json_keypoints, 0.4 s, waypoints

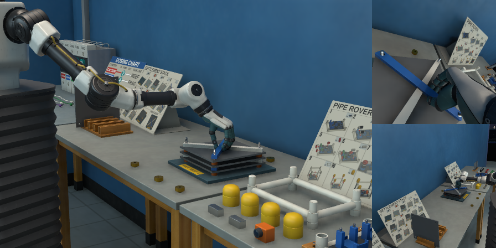R 440 -674 93, 5 2 -100, 52 -85 1, 16, tips 14 27 125, 21 58 126, 4 58 125, -13 55 122, -27 54 109. Base. Camera -1131 -1829 615, 75 63 -22, 64 -76 0
{"arm": {"points": [433.3, -676.6, 212.5, 430.3, -658.5, 92.5, 448.8, -688.9, 92.8], "thumb": [14.4, 27.4, 124.9], "index": [20.8, 58.5, 125.7], "middle": [4.4, 57.6, 125.3], "ring": [-12.5, 55.4, 121.9], "little": [-27.4, 54.3, 109.0]}, "base": [0.0, 0.0, 0.000]}

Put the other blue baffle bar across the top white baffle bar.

{"arm": {"points": [433.4, -676.3, 209.2, 434.3, -664.7, 89.3, 445.1, -682.3, 89.4], "thumb": [13.3, 41.6, 121.1], "index": [20.4, 50.4, 122.9], "middle": [4.5, 55.3, 124.4], "ring": [-12.7, 52.5, 121.7], "little": [-27.4, 53.9, 109.0]}, "base": [0.0, 0.2, 0.000]}
